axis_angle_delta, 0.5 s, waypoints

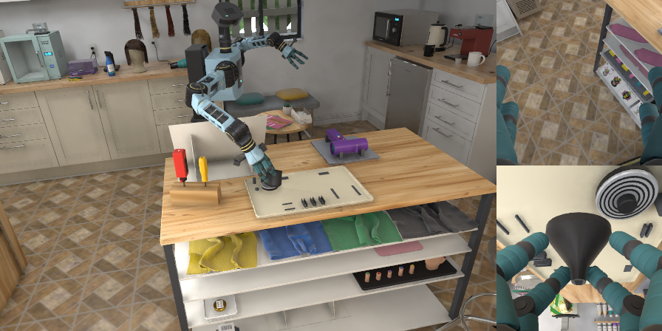R 293 -713 99, 52 6 -85, -12 99 -1, 50, tips 18 -33 131, 19 33 131, -19 13 133, -19 -14 133. L 463 275 316, 75 -25 -61, -32 -95 0, 112, tips 19 66 131, 19 -66 131, -19 -66 131, -19 66 131. Base. Camera 359 -1971 793, -10 88 -46, 99 8 -6

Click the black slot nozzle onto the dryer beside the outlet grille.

right position: 1.4 10.2 6.3; rotation: -0.20 0.97 0.10 33.7; gripper: 5.0; thumb: 0.0 0.0 0.0; index: 0.0 0.0 0.0; middle: 0.0 -1.3 -0.5; ring: 0.0 1.3 -0.5
left position: 0.0 0.1 0.0; rotation: -0.97 -0.12 -0.22 0.1; thumb: 0.0 0.0 0.0; ring: 0.0 0.0 0.0
base: 0.0 0.0 0.0
